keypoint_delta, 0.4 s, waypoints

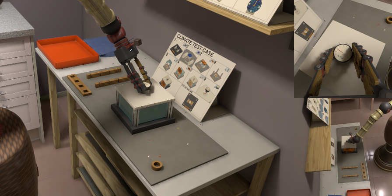R 38 666 1219, 55 78 -31, -50 1 -87, 47. Camera 836, 4 52 86, 100 -7 0

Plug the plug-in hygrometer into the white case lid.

R501500499508501517491500485
